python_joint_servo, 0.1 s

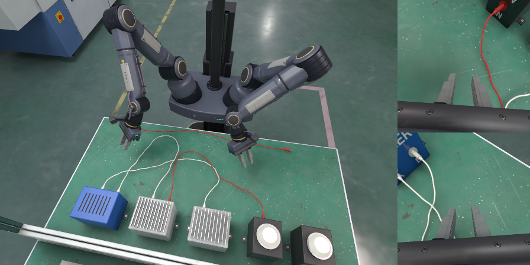R joints 13 20 5 124 -94 38 -66, 449 -351 104, 42 -40 -82, -70 -71 -1, 26. L joints 15 36 39 125 88 -68 129, 443 206 101, 42 38 -82, 69 -73 2, 26. Torso joints 490. Base. Camera 893 97 950, -55 -12 -82, -18 98 -2
right.servo_j([0.222, 0.350, 0.096, 2.170, -1.648, 0.661, -1.156])
right.gripper.move(0.026)
left.servo_j([0.262, 0.622, 0.685, 2.183, 1.528, -1.183, 2.257])
left.gripper.move(0.026)
torso.move(0.490)
base.move(0.000, 0.000, 0.000)

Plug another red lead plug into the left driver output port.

right.servo_j([0.155, 0.351, 0.109, 2.240, -1.545, 0.830, -0.938])
left.servo_j([0.295, 0.568, 0.653, 2.253, 1.624, -1.236, 2.451])
